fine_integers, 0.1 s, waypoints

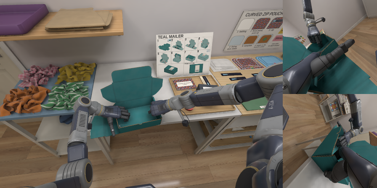R 512 -132 847, 48 10 -87, -17 99 2, 7, tips 14 23 125, 22 44 123, 6 46 122, -12 42 51, -23 41 51. L 499 72 809, 4 -24 -97, 4 97 -23, 26, tips 119 -43 48, 23 -82 104, 5 -86 107, -13 -78 106, -32 -69 91. Base. Head -7 49. Camera 101 -6 1489, 66 -8 -75, -12 -99 0
51248,-13155,84673,-2154,26279,802,719,1444,2280,12464,2196,4438,12332,567,4560,12217,-1197,4223,5058,-2311,4142,5091,49900,7152,80914,489,30763,-3671,2582,11932,-4328,4821,2280,-8201,10426,463,-8619,10653,-1347,-7801,10559,-3186,-6856,9113,0,0,0,-1196,8487

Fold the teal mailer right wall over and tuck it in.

51556,-13223,84415,-2155,26358,814,0,1601,4194,12053,2172,4350,12293,551,4476,12224,-1048,4390,5748,-2133,4150,5079,50210,7080,80743,475,30841,-3680,2456,11950,-4326,4829,2300,-8064,10485,504,-8463,10840,-1332,-7851,10592,-3207,-6916,9144,-9,-31,-4,-1174,8476
